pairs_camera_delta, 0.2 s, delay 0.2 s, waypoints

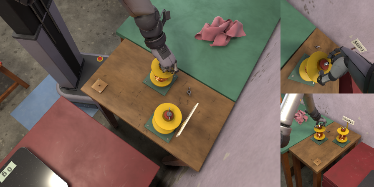R 89 -98 658, -1 28 96, 64 74 -21, 30, tips 12 8 93, 14 64 92, 5 37 57, -8 34 51. Base. Camera 703, 1 -36 -93

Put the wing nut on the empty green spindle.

position x=+0 y=+0 z=-1 rotation rx=-0.2 ry=+0.0 rz=+0.0 grip=-1 thumb thumb_x=+0 thumb_y=+3 thumb_z=-3 index index_x=-1 index_y=+4 index_z=+0 middle middle_x=+0 middle_y=+0 middle_z=+5 ring ring_x=+0 ring_y=+0 ring_z=+4 | base forward=+0 left=+0 turn_left=+0.0
